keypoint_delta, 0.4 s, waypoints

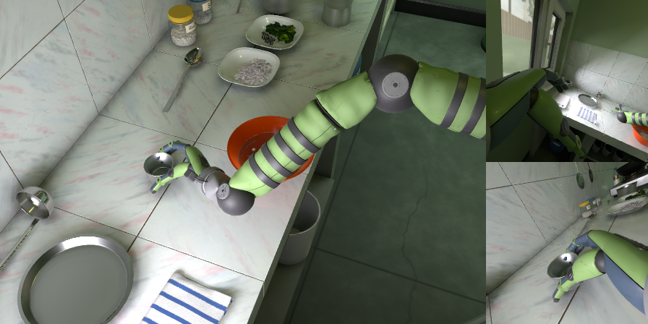R -228 897 723, -83 53 16, 8 -16 98, 68, tips 15 -2 145, 23 81 144, 6 81 144. L 247 573 75, -41 60 68, 91 31 28, 118, tips 15 27 141, 23 -110 144, 6 -110 144. Camera 928, -3 77 64, 100 3 0

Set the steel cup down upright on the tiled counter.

R500503499501497513498502485t501511502i499491499m500496499 L500500499500501500500501500
